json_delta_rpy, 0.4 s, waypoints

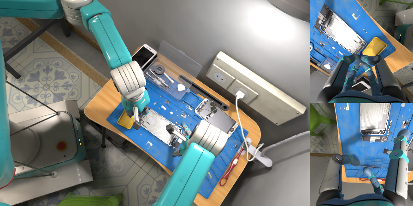R 640 -271 81, 0 0 -100, 99 -14 0, 16, tips 0 -15 111, 93 0 111, 0 14 111, -95 0 110. L 527 -89 93, 9 -5 -100, -83 -56 -4, 3, tips 0 8 123, 8 0 123, 0 -8 123, -9 0 123. Base. Camera 474 -329 785, 15 33 -93, 95 -30 5

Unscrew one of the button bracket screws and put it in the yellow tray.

{"right": {"position": {"x": 0.2, "y": -0.1, "z": -0.2}, "grip": 0.13, "index": {"index_x": 3.1, "index_y": 0.0, "index_z": -3.7}, "middle": {"middle_x": 0.0, "middle_y": 0.3, "middle_z": 0.2}, "ring": {"ring_x": -1.4, "ring_y": 0.0, "ring_z": -1.3}}, "left": {"position": {"x": -2.1, "y": -0.6, "z": -1.2}, "rotation": {"roll": -2.8, "pitch": 5.2, "yaw": 55.6}, "grip": 0.00, "thumb": {"thumb_x": 0.0, "thumb_y": -10.0, "thumb_z": -6.3}, "index": {"index_x": -16.9, "index_y": 2.0, "index_z": -10.0}, "middle": {"middle_x": 0.0, "middle_y": 16.7, "middle_z": -9.8}, "ring": {"ring_x": 17.8, "ring_y": 2.0, "ring_z": -10.2}}}
